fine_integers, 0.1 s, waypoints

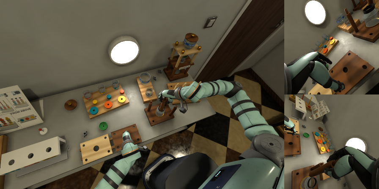R 474 -100 323, -1 -1 -100, 93 36 -1, 14, tips 13 25 104, 20 52 105, 5 52 105. L 449 160 143, 0 0 -100, -97 23 0, 43, tips 13 -1 105, 13 -78 106, 5 -37 62. Base. Camera 306 228 965, 36 -34 -87, -58 -81 7
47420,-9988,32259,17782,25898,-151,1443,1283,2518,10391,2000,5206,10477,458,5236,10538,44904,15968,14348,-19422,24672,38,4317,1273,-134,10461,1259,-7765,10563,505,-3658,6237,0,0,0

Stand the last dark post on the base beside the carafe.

47050,-7365,27908,17628,26045,-70,21,1283,3944,9915,1915,4703,10248,456,4322,10132,44917,15892,14368,-19317,24717,43,4292,1277,-114,10432,1265,-7759,10567,506,-3677,6301,18,-23,6
